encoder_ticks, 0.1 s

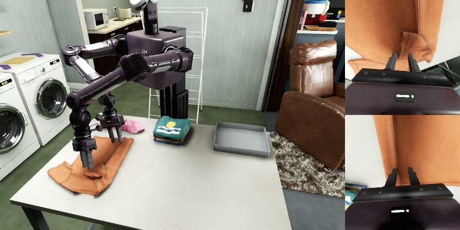R joints 90 16 -109 106 -52 -11 -33, 403 72 836, 11 33 -94, 49 -84 -24, 32. L joints 100 6 -129 71 -68 2 -19, 598 135 841, 22 29 -93, -13 95 27, 32. Torso joints 704. Base. Camera 876 901 1513, -63 -59 -51, -67 74 -1
3070,2234,804,3252,1459,1922,1678,32,3186,2118,584,2851,1278,2076,1830,32,704,0,0,2048

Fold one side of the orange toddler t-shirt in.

3099,2234,815,3267,1420,1929,1698,32,3206,2137,605,2882,1281,2070,1844,32,704,0,0,2048
